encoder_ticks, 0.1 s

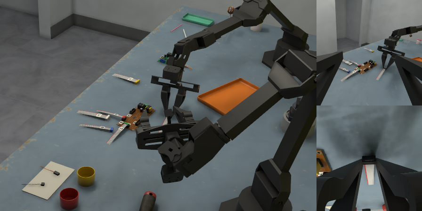R joints 54 54 48 22 56 -44, 391 95 19, -2 50 -87, -100 0 2, 16. L joints -33 -12 145 85 91 51, 342 412 221, 49 -87 -5, -87 -50 7, 66. Camera 107 1370 857, 21 -82 -53, -95 -29 8
2664,2661,2593,2296,2682,1545,16,1669,1913,3692,3020,3081,2628,66

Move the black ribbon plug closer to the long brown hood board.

2664,2661,2594,2298,2679,1543,6,1669,1913,3692,3020,3081,2628,66
